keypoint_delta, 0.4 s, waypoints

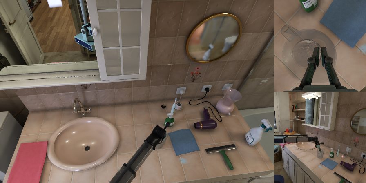R 205 1172 638, 23 91 35, 80 3 -60, 6. Base. Camera 2132, 1 73 69, 100 -2 0

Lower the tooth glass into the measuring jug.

R500502500488500509512500490 B500500500
